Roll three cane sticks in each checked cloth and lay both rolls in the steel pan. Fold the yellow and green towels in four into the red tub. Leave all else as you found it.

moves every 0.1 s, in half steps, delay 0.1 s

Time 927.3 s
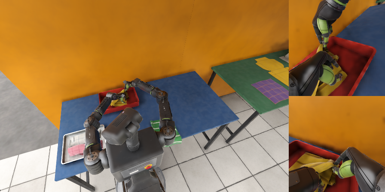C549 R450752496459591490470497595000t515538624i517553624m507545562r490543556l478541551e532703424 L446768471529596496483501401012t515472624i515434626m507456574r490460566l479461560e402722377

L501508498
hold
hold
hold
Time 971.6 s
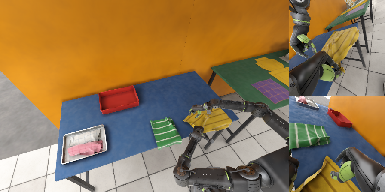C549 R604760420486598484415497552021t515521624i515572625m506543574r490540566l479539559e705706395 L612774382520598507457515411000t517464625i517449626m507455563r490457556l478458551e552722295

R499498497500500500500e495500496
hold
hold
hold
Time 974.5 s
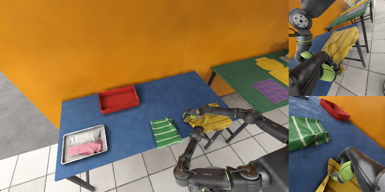C549 R595775421486598487424498565024t515520624i515574625m506543574r490540566l479539559e692716388 L612774382520598507457515411000t517464625i517449626m507455563r490457556l478458551e552721295

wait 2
R503498499
R503502499
hold
R503502497
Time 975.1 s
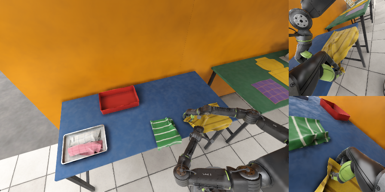C549 R596775421486598487424498565024t515520624i515574625m506543574r490540566l479539559e692716388 L612774382520598507457515411000t517464625i517449626m507455563r490457556l478458551e552721295

R503502499
R503504499
R503502499
hold
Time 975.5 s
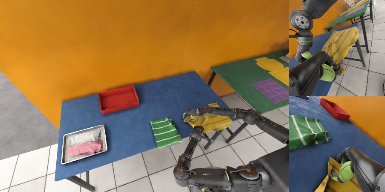C549 R596776421486598487424498565025t515519624i515574625m506543574r490540566l479539559e692716388 L612774382520598507457515411000t517464625i517449626m507455563r490457556l478458551e552721295

R503504499
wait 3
Rt500505500i500496500
R503502497
hold
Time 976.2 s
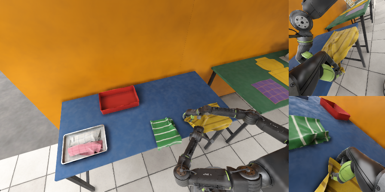C549 R596776421487598486424499565024t515519624i515574625m506543574r490540566l479539559e692716387 L612774382520598507457515411000t517464625i517449626m507455563r490457556l478458551e552721295

Rt500505500i500496500
hold
Ri500496500
Rt500505500i500496500
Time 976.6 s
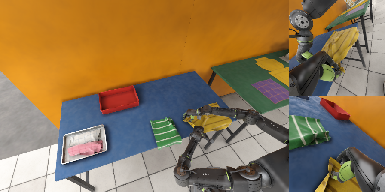C549 R596776421487598486424499565019t515522624i516569625m506543574r490540566l479539559e692716388 L612774382520598507457515411000t517464625i517449626m507455563r490457556l478458551e552721295

hold
Rt500506500i500496500
Rt500506499i500496500
R502502501t500507499i500496500
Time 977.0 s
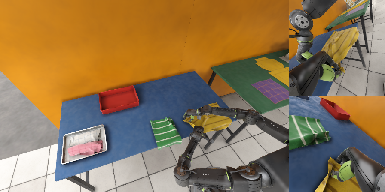C549 R596776421487598486424499565015t516524625i516565625m506543574r490540566l479539559e692716388 L612774382520598507457515411000t517464625i517449626m507455563r490457556l478458551e552721295

Ri500496500
Rt499505500i500496500
Rt499504500i500496500
R503502499t499504500i500496500
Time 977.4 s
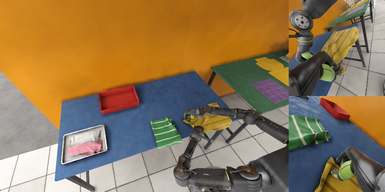C549 R596776421487598486424499565009t516528624i516561625m506543574r490540566l479539559e692716388 L612774382520598507457515411000t517464625i517449626m507455563r490457556l478458551e552721295

Rt499506500i500495500
Rt499506500i500495500
Rt500507499i501495500
Rt500508499i501495500
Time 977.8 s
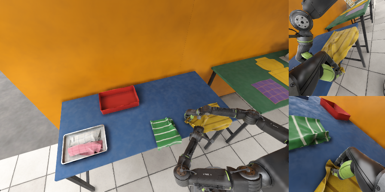C549 R596776421487598486424498565004t515531625i516556626m506543574r490540566l479539559e692716388 L612774382520598507457515411000t517464625i517449626m507455563r490457556l478458551e552721295

Rt500508499i501495499
R503502499i500494499
Rt499508499
Rt500508499
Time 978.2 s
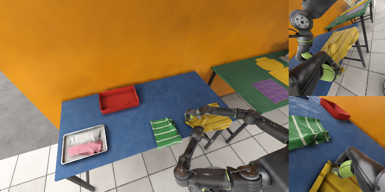C549 R596776421486598486424498565000t515534625i517552626m506543574r490540566l479539559e692716388 L612774382520598507457515411000t517464625i517449626m507455563r490457556l478458551e552721295

R502502501t500505498i500498499
Rt501517495i502487495m500500498r500500499l500500499
Rt503527489i505477489m500500497r500500497l500500497
Rt504535485i506471484l501500497
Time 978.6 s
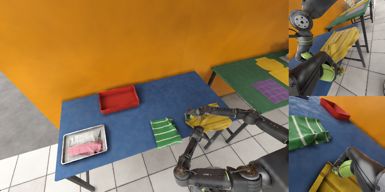C549 R595776421486598487424498565000t515534625i517549625m506543574r490540566l479539559e692716387 L612774382520598507457515411000t517464625i517449626m507455563r490457556l478458551e552721295

Rm500500497r500500497
Rm500500497r500500497l501501498
Rm500500497l501500498
Rm500500497r500500497l500500498
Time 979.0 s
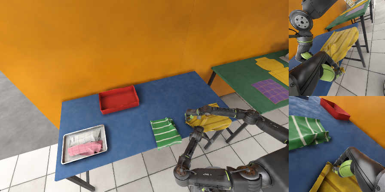C549 R595776421486598487424498565000t515536625i517549625m506544569r490540561l479540555e692716387 L612774382520598507457515411000t517464625i517449626m507455563r490457556l478458551e552721295

Rm500500497r500500497l500500498
Rm500500497l500500498
Rm500500497r500501497l500501498
Rm500500497l500501498
Rm500501498
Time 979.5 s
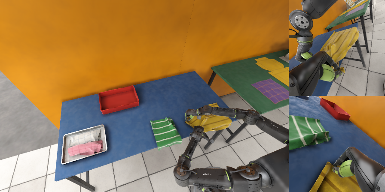C549 R595776421486598487424498565000t515536625i517549625m506544565r490540558l479540553e692716387 L612774382520598507457515411000t517464625i517449626m507455563r490457556l478458551e552721295

R504504500r500501499l500501499
Rm500501499
R503502499r500501499l500501499
Rr499501499
hold
Rr499502499
hold
Rr500501500
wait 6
R503496499
R502492501
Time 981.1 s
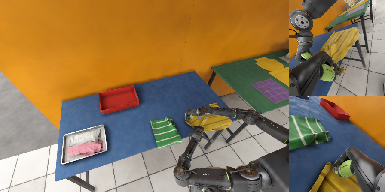C549 R596776421486598487424498565000t515536625i517549625m506545563r490543556l478542551e692716388 L612774382520598507457515411000t517464625i517449626m507455563r490457556l478458551e552721295

R501484503t503530488i505474487
R502478501t502521492i504482492
R504474501t501518494i502486494
R503474503
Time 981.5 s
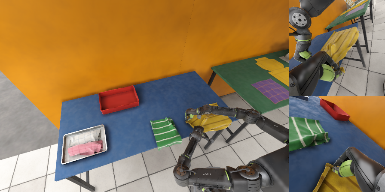C549 R595773421487598487424498565000t515536625i517550625m506545563r490543556l478542551e692715388 L612774382520598507457515411000t517464625i517449626m507455563r490457556l478458551e552721295

R502476505
R503476508i495489495
R505476508t505508497
R507478509
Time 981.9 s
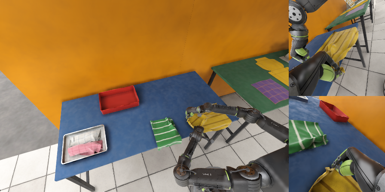C549 R595768423487598487424498565000t511550621i522541622m506545563r490543556l478542551e692713388 L612774382520598507457515411000t517464625i517449626m507455563r490457556l478458551e552721295

R507482509i500493496
R507484509
R506488507i501495497
R504492506
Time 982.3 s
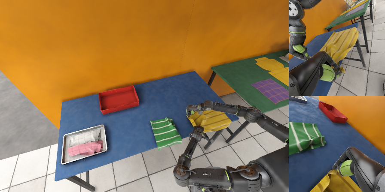C549 R596764425486598487424498565000t509550620i519537620m506545563r490543556l478542551e693711389 L612774382520598507457515411000t517464625i517449626m507455563r490457556l478458551e552721295

R502494501
Ri500498500
hold
hold
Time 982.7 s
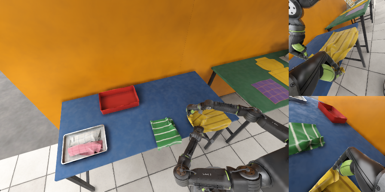C549 R596764426486598487424498565000t509550620i519537620m506545563r490543556l478542551e693711389 L612774382520598507457515411000t517464625i517449626m507455563r490457556l478458551e552721295

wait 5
Rt506504500
Rt505497502i498507503m500499503
Rt503480506i498529508m500498523r500494511l501497504
Rt500457506i499552507m498520552r499500541l504493524
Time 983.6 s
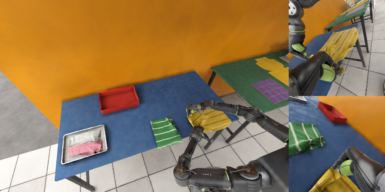C549 R596764426486598487424498565000t509550621i519539621m506544564r490543556l478542551e693711389 L612774382520598507457515411000t517464625i517449626m507455563r490457556l478458551e552721295

Rt503447504i501564503m498554558r496538565l501510550
Rt507457501i503547499m498556540r497566554l494548552
Rt506472496m500540513r499564526l489567530
Rt504485497i502512497m500517500l493555503
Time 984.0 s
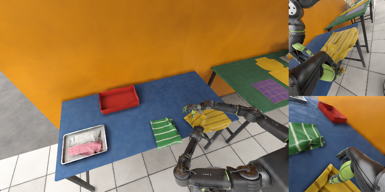C549 R596764426486598487424498565079t512500626i520595627m504592626r487584623l477563607e693711389 L612774382520598507457515411000t517464625i517449626m507455563r490457556l478458551e552721295

Rt502491498i501510497m500511500r501513498l497526493
Rm500508500l501508496
hold
Rt500508501i500493500m500490499r500492500l500491504
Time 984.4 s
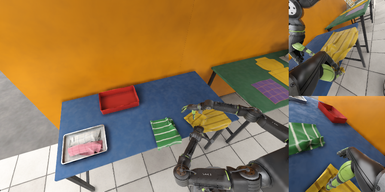C549 R596764426486598487424498565096t515488623i521603625m504606626r488607622l472603603e693711389 L612774382520598507457515411000t517464625i517449626m507455563r490457556l478458551e552721295

R505498498501504498500t500511501i500489500m500488499r500488500l500491505
R506498496503510499500t500515501i500488500m500489500r500489500
R505496493503516497500t500513500i500489499m500487500r500489500l500491502
R505498491504518495500t500512500i500488500m500487500r500489500l500488502
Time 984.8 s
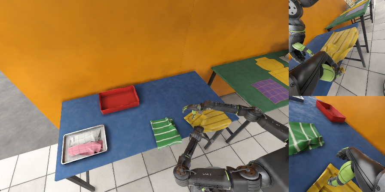C549 R597764425487598489427498569077t515501624i521592625m504594625r488595622l472593608e693710389 L612774382520598507457515411000t517464625i517449626m507455563r490457556l478458551e552721295

R506500490504518495500t500513500i500487500m500488500r500489500l500488501
R507500492504520495500t500513500i500487500m500488500r500489500
R507500492504520495500t500511500i500490500m500489500r500488500l500493499e491502495
R505502491504518495500t500508500i500495500m500495500r500489500l500498499
